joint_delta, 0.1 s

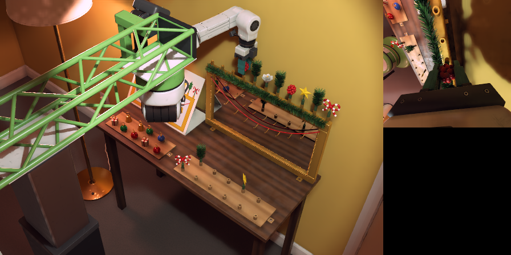R joints -42 81 78 58 -76 -95 76, 939 110 420, 0 0 -100, 100 -1 0, 34. Torso joints 596. Base. Camera -389 -743 1545, 55 48 -69, 65 -76 0

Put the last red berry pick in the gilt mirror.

R499496501502503503499492 B500500500
